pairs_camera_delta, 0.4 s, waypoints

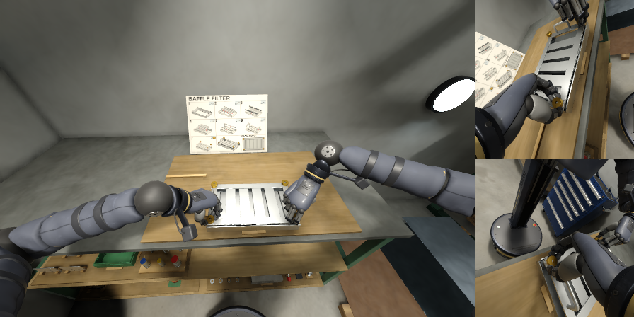R 192 186 514, 1 76 65, -73 45 -51, 18, tips 15 31 124, 24 64 125, 6 63 125, -10 40 63, -21 39 57. L -89 192 508, 0 76 65, -73 44 -52, 18, tips 15 -31 124, 24 -63 125, 6 -63 125, -10 -40 63, -21 -39 57. Base. Camera 1399, 0 -76 -65

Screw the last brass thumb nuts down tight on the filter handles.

R: position x=-1 y=+0 z=-1 rotation rx=-0.1 ry=+11.7 rz=+10.0 grip=-16 thumb thumb_x=+3 thumb_y=+24 thumb_z=-9 index index_x=-2 index_y=-12 index_z=-4 middle middle_x=+0 middle_y=-11 middle_z=-5 ring ring_x=+0 ring_y=+0 ring_z=-5 little little_x=+0 little_y=+1 little_z=-3 | L: position x=+0 y=-1 z=+0 rotation rx=+0.0 ry=+11.8 rz=+10.4 grip=-15 thumb thumb_x=+2 thumb_y=-24 thumb_z=-9 index index_x=-2 index_y=+13 index_z=-5 middle middle_x=-1 middle_y=+12 middle_z=-5 ring ring_x=+0 ring_y=+0 ring_z=-4 little little_x=+0 little_y=+0 little_z=-2 | base forward=+0 left=+0 turn_left=+0.0
